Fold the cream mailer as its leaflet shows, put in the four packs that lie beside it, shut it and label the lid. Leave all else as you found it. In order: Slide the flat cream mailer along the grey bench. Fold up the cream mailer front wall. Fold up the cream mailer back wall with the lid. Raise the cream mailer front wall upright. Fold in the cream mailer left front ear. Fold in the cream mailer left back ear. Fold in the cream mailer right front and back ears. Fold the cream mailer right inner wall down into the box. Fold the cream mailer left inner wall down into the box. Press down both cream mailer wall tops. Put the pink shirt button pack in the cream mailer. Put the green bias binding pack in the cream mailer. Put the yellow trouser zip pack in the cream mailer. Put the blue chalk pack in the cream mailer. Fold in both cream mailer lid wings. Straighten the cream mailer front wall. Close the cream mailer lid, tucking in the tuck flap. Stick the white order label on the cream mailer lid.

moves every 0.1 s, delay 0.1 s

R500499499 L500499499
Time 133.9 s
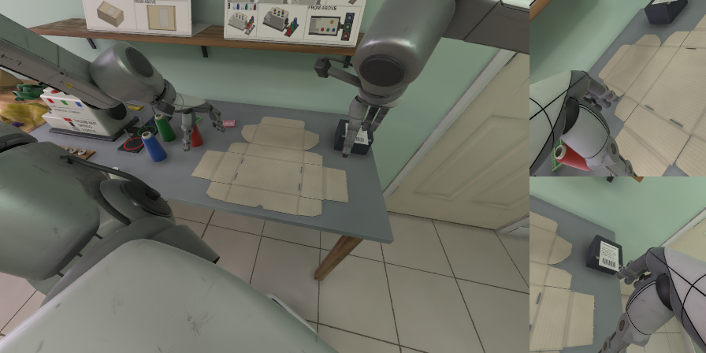C549 R552569340500600500560500580104t509490633i525612635m507613635r489613631e611518274 L456587362500600500440500420104t509510633i525388635m506387635r489387631e398481292 E537549

R500498499 L500497499
R500494498e500495501 L500493498e500495502
R500487498e500489500 L500487498e500488503
R501481498e500483501 L500481498e500482504
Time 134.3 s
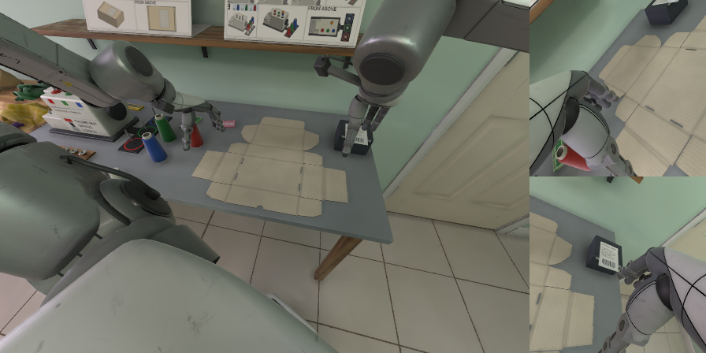C549 R552569340500600500560500580104t509490633i525612635m507613635r489613631e611519274 L456587362500600500440500420104t509510633i525388635m506387635r489387631e398481291 E537549

R500477498e500479501 L500477498e501479502
R500473499e499476500 L500472499e502477499
R500473499e499477500 L500473499e502477499
R501476498e500479500 L500476499e501478501
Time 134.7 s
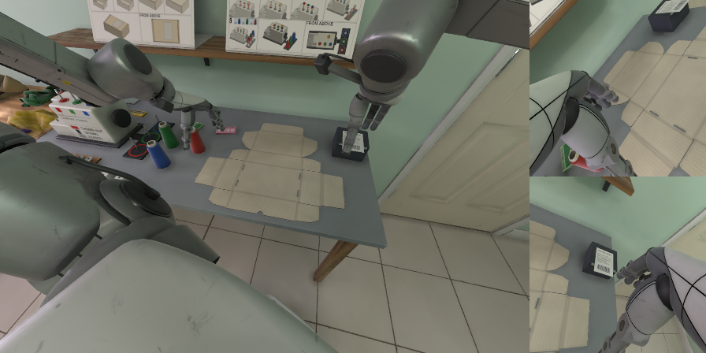C549 R552568340500600500560500580104t509490633i525612635m507613635r489613631e611519274 L456585362500600500440500420104t509510633i525388635m506387635r489387631e398481291 E537549

R501478498e500480500 L500478498e500480503
R500478499e500479501 L500478498e500480502
R500478499e499480501 L500479499e500480503
R500478498e499480501 L500478499e500480503
